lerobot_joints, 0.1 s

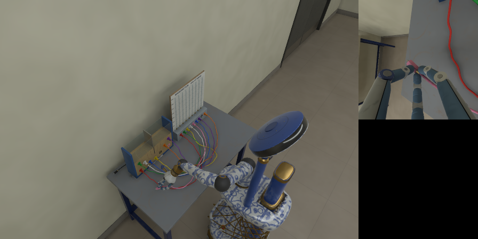R joints -94 61 -75 109 -69 -60 -90, 461 442 132, 31 57 -76, -35 -67 -65, 10, tips 0 -18 147, 9 3 149, -10 3 149. Torso joints 567. Base. Camera -264 1007 1768, 47 -50 -72, -75 -66 -3
{"j1.pos": -93.7, "j2.pos": 61.5, "j3.pos": -74.8, "j4.pos": 109.2, "j5.pos": -69.2, "j6.pos": -59.5, "j7.pos": -89.9, "grip.pos": 7, "thumb_x.pos": 0.0, "thumb_y.pos": -18.5, "thumb_z.pos": 147.0, "index_x.pos": 8.9, "index_y.pos": 3.3, "index_z.pos": 149.1, "middle_x.pos": -10.0, "middle_y.pos": 3.3, "middle_z.pos": 149.1, "t1.pos": 567.5, "forward.pos": 0.0, "left.pos": 0.0, "turn_left.pos": 0.0}

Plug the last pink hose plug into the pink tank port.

{"j1.pos": -92.8, "j2.pos": 59.4, "j3.pos": -78.3, "j4.pos": 115.7, "j5.pos": -70.2, "j6.pos": -61.6, "j7.pos": -93.0, "grip.pos": 0, "thumb_x.pos": 0.0, "thumb_y.pos": -18.7, "thumb_z.pos": 147.1, "index_x.pos": -4.6, "index_y.pos": 0.3, "index_z.pos": 143.2, "middle_x.pos": 3.9, "middle_y.pos": 1.2, "middle_z.pos": 143.2, "t1.pos": 567.9, "forward.pos": 0.1, "left.pos": 0.1, "turn_left.pos": 0.0}
